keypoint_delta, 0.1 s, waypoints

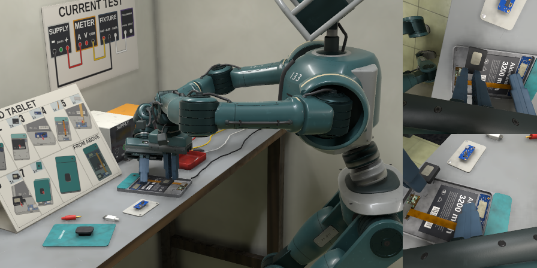R -183 683 1619, 1 68 -73, -98 -15 -15, 0. L -99 654 1579, 0 100 0, -92 0 40, 9. Base. Camera 704, -1 32 95, 100 3 0

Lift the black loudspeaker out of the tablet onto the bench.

R501507500501501501500501501 L482501494508500497490500501
